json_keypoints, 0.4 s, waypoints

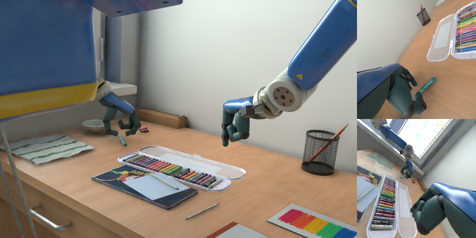R 483 -178 848, 10 29 -95, 46 83 31, 0, tips 21 44 80, 17 48 125, 6 44 74. L 541 198 763, 0 0 -100, -81 59 0, 10, tips 17 -29 106, 18 -65 108, 7 -43 74. Camera -283 -564 1110, 80 55 -25, 57 -82 6
{"right": {"points": [470.3, -213.5, 961.8, 478.0, -186.5, 844.7, 487.2, -169.8, 850.9], "thumb": [20.8, 44.0, 80.2], "index": [17.2, 47.9, 124.6], "middle": [6.3, 43.6, 74.2]}, "left": {"points": [541.0, 198.1, 882.7, 528.5, 207.0, 762.7, 552.9, 189.2, 762.6], "thumb": [17.4, -29.2, 106.4], "index": [17.7, -65.3, 107.6], "middle": [6.5, -43.4, 74.3]}}

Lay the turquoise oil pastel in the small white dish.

{"right": {"points": [469.5, -213.6, 962.2, 477.3, -186.6, 845.1, 486.5, -169.9, 851.3], "thumb": [20.7, 44.7, 80.2], "index": [17.0, 47.5, 124.7], "middle": [6.3, 43.4, 74.8]}, "left": {"points": [542.3, 197.7, 864.0, 530.2, 206.7, 744.0, 554.6, 189.0, 744.0], "thumb": [17.5, -29.1, 106.4], "index": [17.3, -64.7, 107.2], "middle": [6.5, -43.5, 74.4]}}
